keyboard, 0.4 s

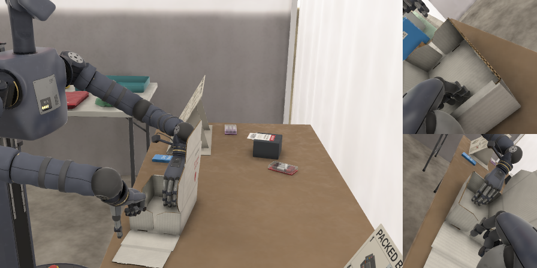R -196 632 1086, 4 99 14, 24 -15 96, 52, tips 15 2 124, 15 95 126, 7 44 75, -10 40 66, -22 39 60. L -93 717 1420, 1 100 2, 26 -2 96, 96, tips 15 10 124, 21 -103 125, 4 -104 126, -12 -105 121, -27 -99 105. Base. Camera 1516, 0 33 94, 100 -1 0

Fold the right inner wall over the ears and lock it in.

R> a5 f62 s25 i3 q2 l1 x21 thumb 0 9 -13 index 1 -12 -15 L> middle -1 0 -1
